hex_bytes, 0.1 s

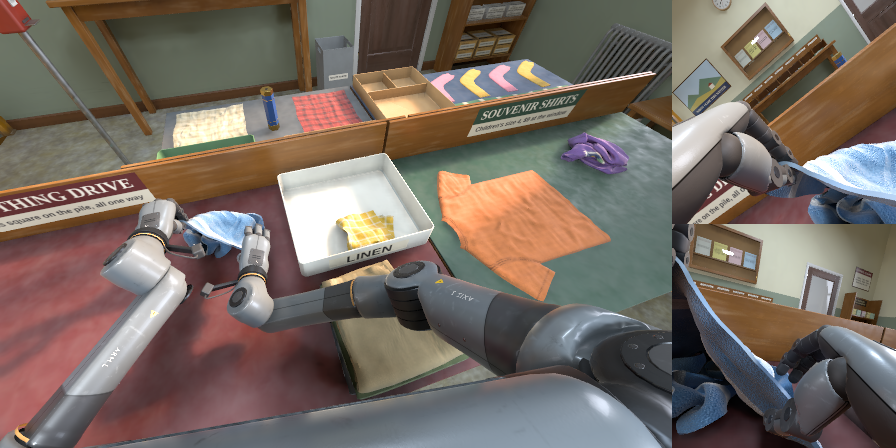R -246 619 398, -40 70 59, 26 -53 81, 42, tips 17 19 123, 26 77 124, 6 78 125, -15 75 121. L -377 510 393, -16 87 47, 26 50 -83, 0, tips 15 -39 124, 24 -51 125, 6 -52 126, -13 -48 121. Base. Head -8 53. Camera 675, 0 80 60, 100 0 0

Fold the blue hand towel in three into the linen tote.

7D68097E37FA7D27EC96F7FC82C7F98017F17F780080C8008017C7800800800800800800800FFF800800800800800800800800800800800800800800800800800
